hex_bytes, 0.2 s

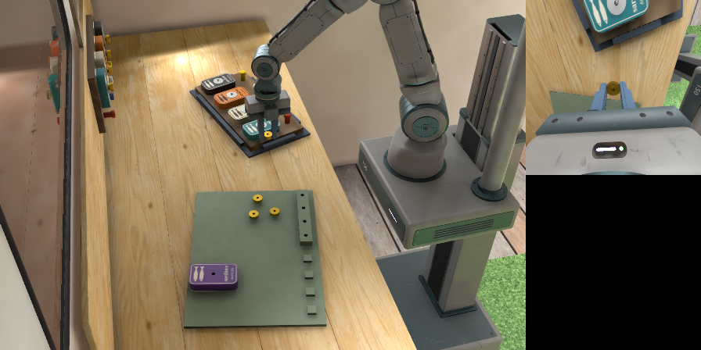R 4 1058 1364, 0 100 -1, 96 0 26, 23. Base. Camera 1174, -1 66 75, 100 1 0

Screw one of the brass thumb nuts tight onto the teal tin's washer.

A3F8768018048085A9CDF800800800
